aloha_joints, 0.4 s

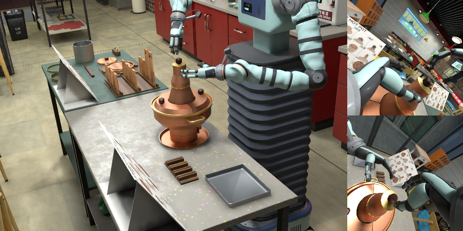R joints 85 46 -80 113 80 -64 67, 429 0 1168, 0 0 -100, 71 70 0, 37, tips 13 14 104, 18 64 105, 3 64 105. L joints -3 26 -24 118 50 -22 77, 409 78 1106, 25 -97 -5, -96 -26 9, 76, tips 13 5 104, 18 -84 105, 3 -83 106. Torso joints 428. Base. Camera 1073 1561 1687, -32 -84 -44, -92 39 -7
[-0.050, 0.456, -0.412, 2.055, 0.869, -0.381, 1.345, 0.94, 0.013, 0.005, 0.104, 0.018, -0.084, 0.105, 0.003, -0.083, 0.106, 1.489, 0.807, -1.394, 1.976, 1.403, -1.117, 1.176, 0.46, 0.013, 0.014, 0.104, 0.018, 0.064, 0.105, 0.003, 0.064, 0.105, 0.428, 0.000, 0.000, 0.000]

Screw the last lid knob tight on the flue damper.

[0.069, 0.626, -0.306, 2.141, 0.924, -0.820, 1.538, 1.00, 0.013, 0.010, 0.103, 0.018, -0.089, 0.104, 0.003, -0.090, 0.106, 1.430, 0.983, -1.373, 2.003, 1.466, -1.034, 0.973, 1.00, 0.013, -0.010, 0.104, 0.018, 0.086, 0.105, 0.003, 0.089, 0.105, 0.429, 0.000, 0.000, 0.000]
